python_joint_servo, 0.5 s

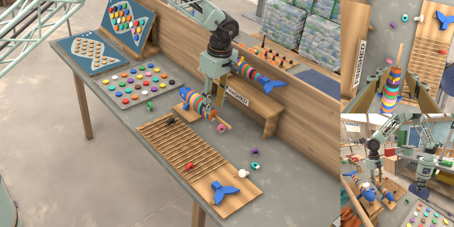R joints 40 52 78 1 51 73, 745 -594 152, 1 2 -100, -91 41 0, 57. Torso joints 187. Base. Camera -346 -917 1027, 70 33 -63, 43 -90 0
arm.servo_j([0.699, 0.902, 1.353, 0.024, 0.888, 1.281])
arm.gripper.move(0.057)
torso.move(0.187)
base.move(0.000, 0.000, 0.000)

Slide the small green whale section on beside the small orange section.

arm.servo_j([0.601, 0.823, 1.489, 0.017, 0.835, 1.001])
